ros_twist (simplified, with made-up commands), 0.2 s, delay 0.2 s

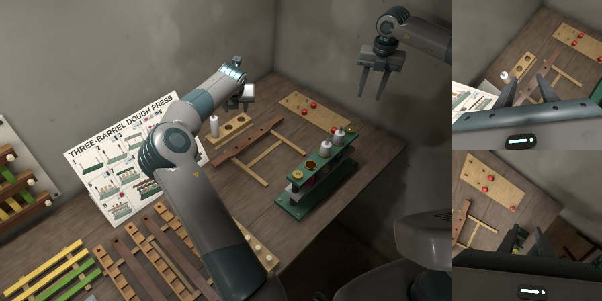R 702 -334 243, 0 0 -100, -63 -78 0, 46. L 821 105 216, 48 -17 -86, -33 -94 0, 54. Base. Camera -39 345 997, 65 -14 -75, -28 -96 -6

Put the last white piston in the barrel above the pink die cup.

right_twist: {linear: {x: 0.000, y: 0.000, z: 0.000}, angular: {x: 0.00, y: 0.00, z: 0.00}}
right_gripper: {position: 0.046}
left_twist: {linear: {x: 0.084, y: 0.074, z: -0.106}, angular: {x: 0.00, y: 0.02, z: 0.02}}
left_gripper: {position: 0.054}
cmd_vel: {linear: {x: 0.000, y: 0.000}, angular: {z: 0.00}}
